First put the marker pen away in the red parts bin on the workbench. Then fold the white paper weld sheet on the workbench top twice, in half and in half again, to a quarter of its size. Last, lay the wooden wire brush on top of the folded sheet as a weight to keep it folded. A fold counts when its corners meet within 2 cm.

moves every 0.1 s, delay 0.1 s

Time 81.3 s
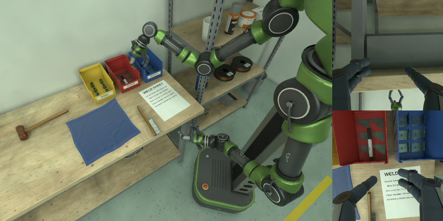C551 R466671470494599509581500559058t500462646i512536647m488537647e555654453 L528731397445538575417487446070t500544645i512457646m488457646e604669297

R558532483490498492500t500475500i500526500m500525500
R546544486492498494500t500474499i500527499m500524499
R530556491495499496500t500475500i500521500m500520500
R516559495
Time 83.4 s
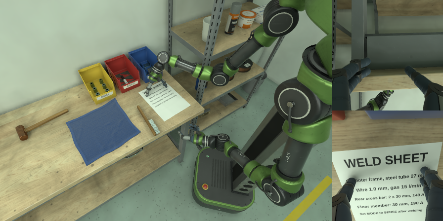C551 R481714465501600500579499561126t500425645i512574646m488574646e576667449 L528731397445538575417487445070t500544645i512457646m488457646e604669297

Rt500500501 L500500500
hold
R505503495500501500500
R511503487m500499500
R517503477501502499500
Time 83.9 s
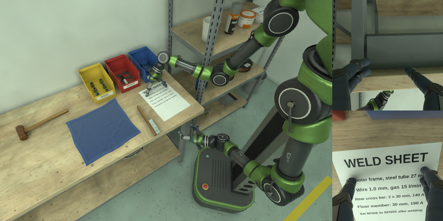C551 R482713464500600500580500560126t500425646i512574646m488574646e577668448 L527731397445538575417487445070t500544645i512457646m488457646e604669297

R523503470500502499500
R525503467500502499500
R526503466500502499500
R526502465500502499500
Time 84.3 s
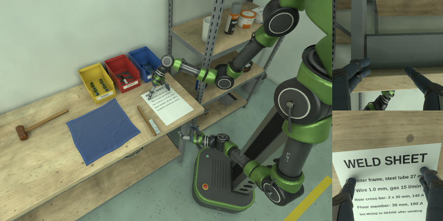C551 R488713456500600500581500559126t500424646i512573647m488574646e585671443 L528731397445538575417487445070t500544645i512457646m488457646e604669297

R527502465500503499500t500501499
R526502467
R523502470500502499500
R518501478t500501500m500500501
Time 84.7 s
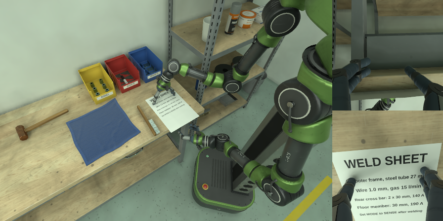C551 R496714444501600500583499556126t500425645i512574646m488574646e595674439 L527731397445538575417487445070t500544645i512457646m488457646e604669297

R511501487
R506501494t500501501
hold
hold
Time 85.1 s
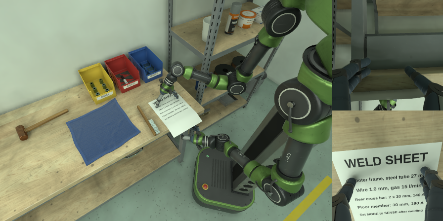C551 R499713440501600500583499556126t500425645i512574646m488574647e597674438 L528731397445538575417487445070t500544645i512457646m488457646e604669297

hold
R501502501495500496500 L501486500
R500502502490501493500m500499499 L500472500
R499502503486501489500 L500459501498501499500
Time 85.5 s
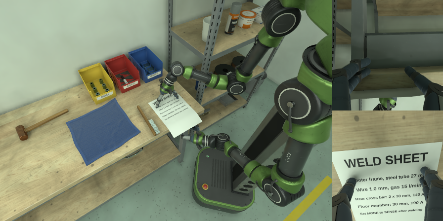C551 R499713440505600494583499555126t500425645i512574646m488573647e595674439 L528726397445538574417487445070t500544645i512457646m488457646e604668296

R499502504485501487500 L498453502497503498500
R498503505484500487500m500501500 L497451505495505496500
R498503505483501487500 L494451508495506494500
R498503505484501487500 L490452514494505491500
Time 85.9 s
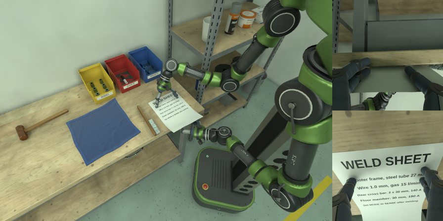C551 R498713441519595475583498555126t500425645i512575646m488574646e586671443 L526710399451545575414489450070t500544645i512457646m488457646e609666293

R499503504487500489500 L485455521494504488500
R500503503491500492500t500499500i500499501 L482460528492501487500
L480467533491499486500
L479476537489496486500
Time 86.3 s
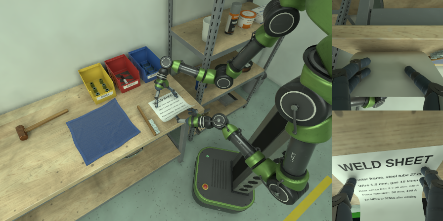C551 R498713442527590466583497556126t500425646i512574647m488574647e580669446 L520697408459558570413498451070t500544645i512457646m488457646e606670303

R501502502i500499500 L477485540487494487500
R498495506i500499500 L476495541487495487500
R493487513 L476502540488497488500
R484483525 L478506536491498489500
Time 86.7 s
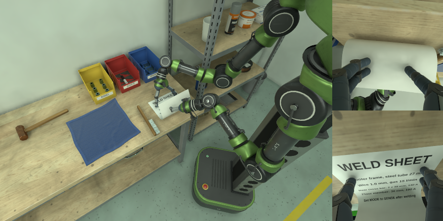C551 R497712443527590465583496556126t500424645i512573647m488574647e579668447 L512696420465572560415503447070t500544645i512457646m488457646e592675325

R478483534i500501500 L480507531493499491500
R477487537 L482509528495499493500
R480490533 L482511526496499494500
R487493521 L483514525495499495500
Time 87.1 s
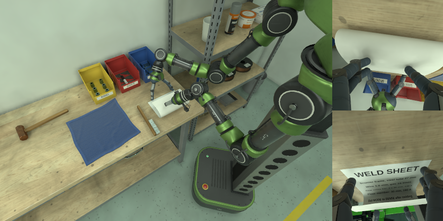C551 R489707455527590465583496555126t500424645i512574647m488574647e569663453 L506699430471579554417507445070t500544645i512457646m488457646e583674339

R494496510 L484516524495500495500
L486519522495500496500
L488520519495500497500
L491519514496500498500
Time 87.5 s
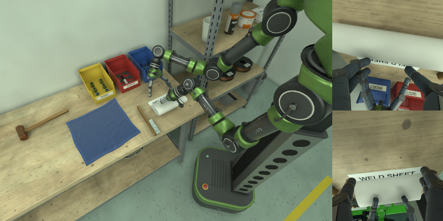C551 R487707458527590466583496555126t500424645i512574647m488574647e567662454 L500706439476584549417508445070t500544645i512457646m488457646e576672349

L494518509496500499500
L497516505497500499500
L499515502
L500510501
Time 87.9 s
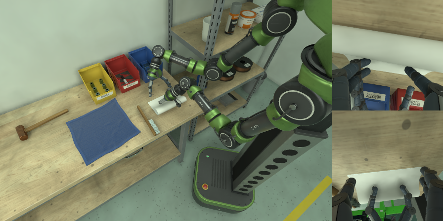C551 R487707458527590466583496555126t500424645i512574647m488574647e567662454 L498712441477586546417508444070t500544645i512457646m488457646e574670353

hold
hold
hold
hold
hold
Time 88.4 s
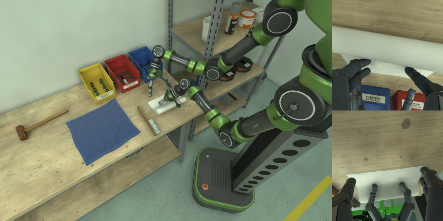C551 R487707458527590466583496555126t500424645i512574647m488574647e567662454 L498712441476586545417507444070t500544645i512457646m488457646e573670353

hold
R500500499
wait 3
R507500489499502499500 Li500499500
R512502480498504499500
R514508477498504498500
R512513481498503499500 Lt500500501
